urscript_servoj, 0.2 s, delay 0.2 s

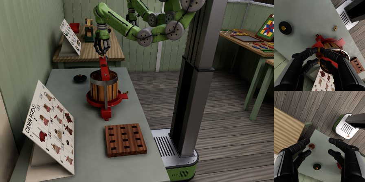R joints 62 -28 93 52 108 161 -76, 261 -531 345, 0 0 -100, -53 85 0, 50, tips 18 -33 146, 18 33 146, -18 33 147, -18 -33 146. L joints -31 23 33 61 108 162 99, 523 -69 316, 0 0 -100, -77 64 0, 0, tips 18 7 147, 18 -8 147, -18 -8 146, -18 7 146. Torso joints 828. Base. Camera 578 1257 765, -19 -85 -48, -98 19 6
servoj([1.0776, -0.4891, 1.6282, 0.9131, 1.8909, 2.8148, -1.3195]) # right
rq_move(154) # right
set_thumb([0.018, -0.033, 0.146]) # right
set_index([0.018, 0.033, 0.146]) # right
set_middle([-0.018, 0.033, 0.147]) # right
set_ring([-0.018, -0.033, 0.146]) # right
servoj([-0.5406, 0.4069, 0.5846, 1.0640, 1.8805, 2.8239, 1.7278]) # left
rq_move(255) # left
set_thumb([0.018, 0.007, 0.147]) # left
set_index([0.018, -0.008, 0.147]) # left
set_middle([-0.018, -0.008, 0.146]) # left
set_ring([-0.018, 0.007, 0.146]) # left
set_torso([0.828])
set_base([0.000, 0.000, 0.0000])

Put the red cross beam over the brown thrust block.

servoj([1.0765, -0.4882, 1.6318, 0.9093, 1.8892, 2.8169, -1.3204]) # right
rq_move(153) # right
set_index([0.018, 0.033, 0.147]) # right
servoj([-0.5427, 0.4079, 0.5737, 1.0719, 1.8856, 2.8180, 1.7358]) # left
set_thumb([0.018, -0.011, 0.138]) # left
set_index([0.018, 0.018, 0.132]) # left
set_middle([-0.018, 0.015, 0.134]) # left
set_ring([-0.018, -0.014, 0.134]) # left
set_base([0.000, 0.000, 0.0002])
